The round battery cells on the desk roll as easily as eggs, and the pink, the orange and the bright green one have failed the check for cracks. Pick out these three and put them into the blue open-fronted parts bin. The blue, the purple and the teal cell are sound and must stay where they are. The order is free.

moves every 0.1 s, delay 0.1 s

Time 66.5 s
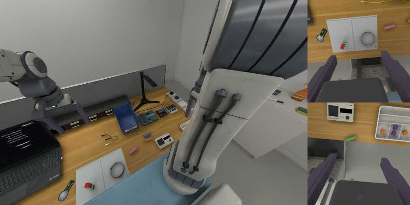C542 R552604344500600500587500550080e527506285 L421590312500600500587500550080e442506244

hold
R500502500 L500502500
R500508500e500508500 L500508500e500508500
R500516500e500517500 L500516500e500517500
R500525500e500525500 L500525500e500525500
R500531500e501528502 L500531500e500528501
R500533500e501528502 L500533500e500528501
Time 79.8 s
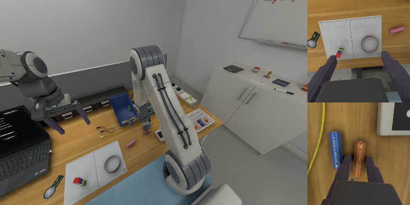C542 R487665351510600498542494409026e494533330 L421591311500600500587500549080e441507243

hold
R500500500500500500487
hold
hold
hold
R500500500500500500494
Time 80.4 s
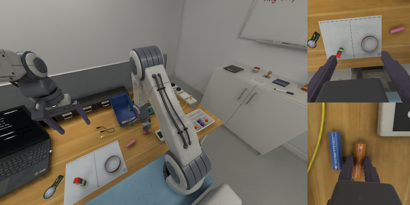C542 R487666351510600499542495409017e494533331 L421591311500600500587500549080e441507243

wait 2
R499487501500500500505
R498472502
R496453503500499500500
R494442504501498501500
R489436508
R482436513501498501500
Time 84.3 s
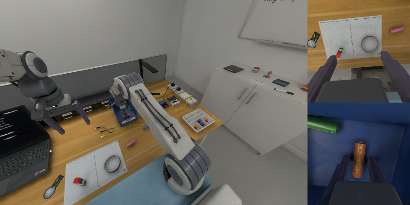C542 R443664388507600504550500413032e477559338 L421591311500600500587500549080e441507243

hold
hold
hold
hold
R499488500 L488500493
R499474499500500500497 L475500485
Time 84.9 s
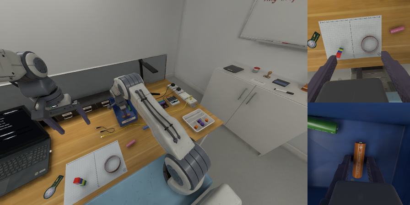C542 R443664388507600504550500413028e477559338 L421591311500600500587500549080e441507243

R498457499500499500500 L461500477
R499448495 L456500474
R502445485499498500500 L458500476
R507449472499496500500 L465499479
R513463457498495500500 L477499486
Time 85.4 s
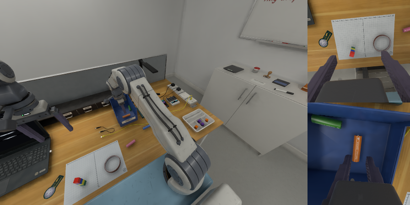C542 R443646385507600504551500414025e479549334 L406591302501600500587499549080e440507240

R517477446498495500518
R520490439498495499500
R521497436498495499500
R522500436498495499500 L500500500
R522502436498495500500
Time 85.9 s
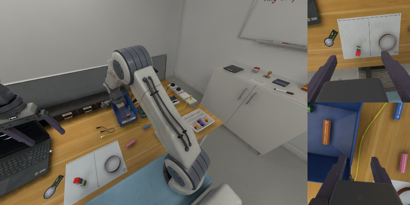C542 R450639363507600502557498418043e485531321 L401591299500600500587500549080e439507240

R522506436498495500500
R521512438497495500500
R519523444497495500500
R516532453497496500500
R512537465498497499500
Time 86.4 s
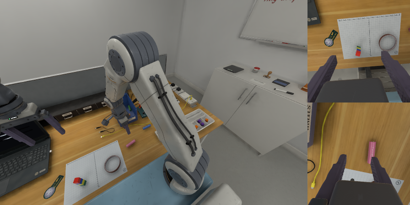C542 R458644338506600500563496423043e488522310 L401591299500600500587500549080e439507240

R509534476499498499500
R505523487
R502512494
hold
hold
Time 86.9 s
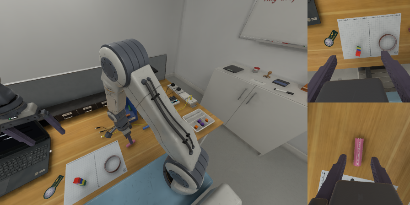C542 R461654330507600499565494424043e483525310 L401591299500600500587500549080e439507240

R500500500
hold
R500504500
R501511500500499500500
R501517500
R501521500
R501521500
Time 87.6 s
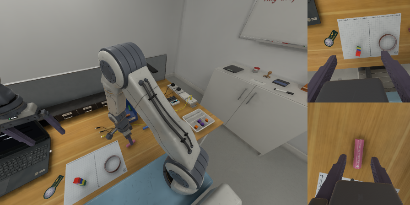C542 R461658330507600499565494425043e481527312 L401591299500600500587500549080e439507240

R501519500
R501515500
R501512500
R501508500
hold
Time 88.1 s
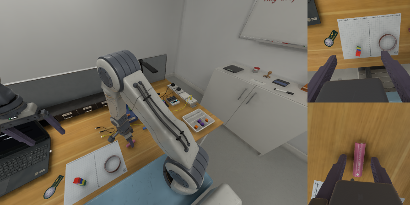C542 R462665330507600499566494425043e477532315 L401591299500600500587500549080e439507240

hold
hold
R500500500500500500470
hold
hold
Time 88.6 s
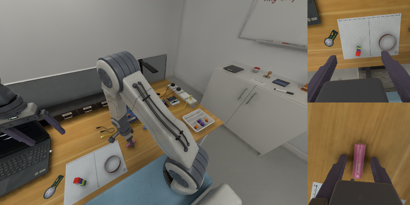C542 R462666330507600499566494425029e477533315 L401591299500600500587500549080e439507240

hold
hold
R500500500500500500494
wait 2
R500487501500500500505
R499473503
R498455505499502500500
R498444506499504500500
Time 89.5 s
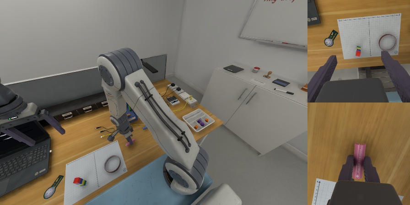C542 R462659331507600499565494424017e480528313 L401591299500600500587500549080e439507240

R496437511499505499500
R495436518499505499500
R490443531499505499500
R487453543499506499500
R483465553499506499500
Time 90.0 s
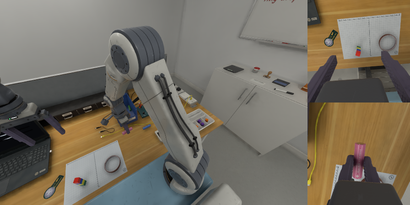C542 R459637338508600497560493420017e491519307 L401591299500600500587500549080e439507240

R481476560499506499500
R480486564499505499500
R480493565499505499500
R480498565499505499500
R480499563500505500500
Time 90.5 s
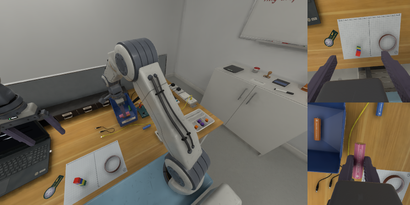C542 R451628363509599494554490416017e488526318 L401591299500600500587500549080e439507240

R482500555500504500500
R486500545
R491500528
hold
R498500505
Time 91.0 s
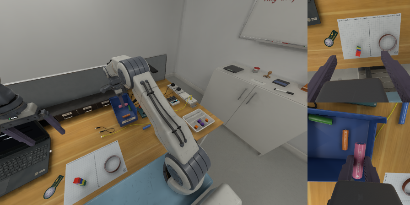C542 R445628382509599493550490414017e483542331 L401591299500600500587500549080e439507240

hold
R500500501
hold
R500505499
R501516498
R502529497
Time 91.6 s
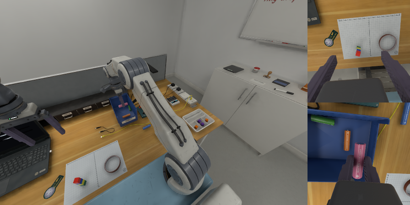C542 R445630382509599494550490414017e482542332 L401591299500600500587500549080e439507240

R503540497
R504546496
R504551496
R504551496
R504548496
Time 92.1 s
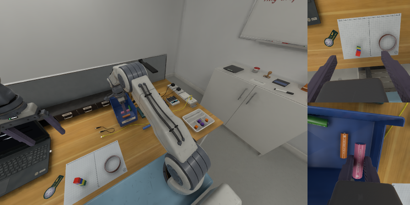C542 R447649381509599493550490414017e480549335 L401591299500600500587500549080e439507240

R504541497
R503534497
R502527498
R502520498
R501513499500500500514
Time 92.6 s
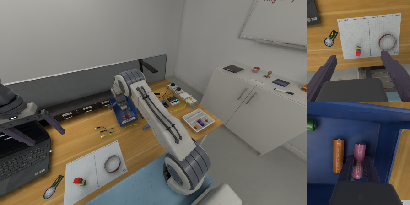C542 R448662380509599493550490414017e478554337 L401591299500600500587500549080e439507240

R501507499500500500508
hold
hold
hold
hold
R499486501
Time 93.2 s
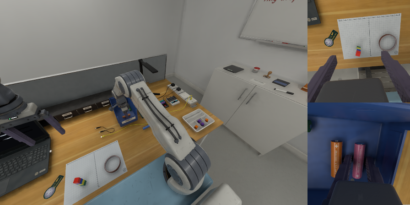C542 R448665379509599493550490414025e478556338 L401591299500600500587500549080e439507240

R498472502
R496459504500497500500
R496454504500493500500
R497459503501486500500
R499466501501481500500
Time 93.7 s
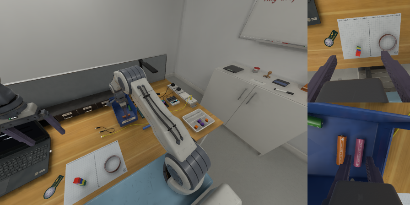C542 R447652381509599494554490416025e479551336 L401591299500600500587500549080e439507240

R501474499501477500500
R502477497501476500500
R504479494501475501500
R505479492502475501500
R507480490502474501500
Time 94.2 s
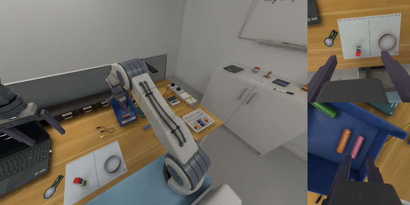C542 R448640379509600500580492440025e482541330 L401591299500600500587500549080e439507240

R508481488502475501500
R508483486501475501500
R508485485501475501500
R509486485501475501500
R509486484501475501500
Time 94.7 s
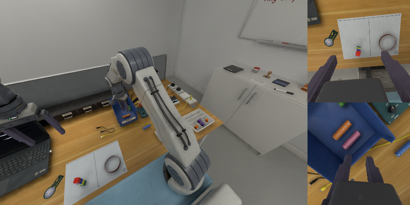C542 R451633374507600505596495473025e487531323 L401591299500600500587500549080e439507240

R510487484501475501500
R510488483500475501500
R510489483500475502500
R510489483500475502500
R510489483500475502500
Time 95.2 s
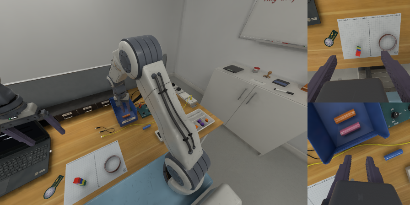C542 R455628367502600508600497508025e493523316 L401591299500600500587500549080e439507240

R510488482500475502540
R510489482500475501540
R510488482500475501540
R511488481500479501500
R511488481500483501500
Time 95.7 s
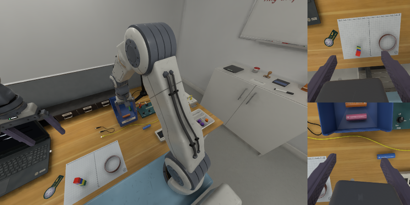C542 R459624360498600508592499539080e497518311 L401591299500600500587500549080e439507240

R508492486500490501500
hold
hold
hold
hold
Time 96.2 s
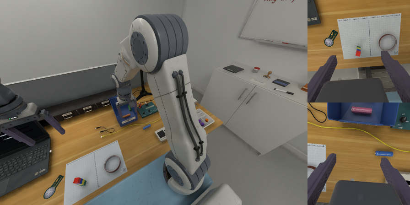C542 R461622356496600508587500550080e502514306 L401591299500600500587500549080e439507240

R500499500
hold
hold
hold
hold
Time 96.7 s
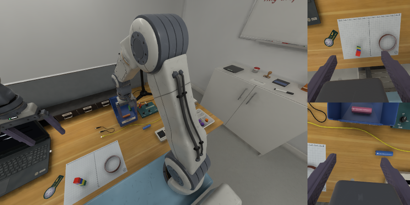C542 R461622356496600508587500550080e502514306 L401591299500600500587500549080e439507240

hold
hold
hold
hold
hold
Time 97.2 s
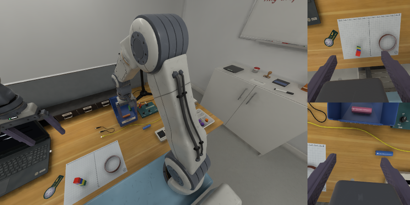C542 R461622356496600508587500550080e502514306 L401591299500600500587500549080e439507240

done
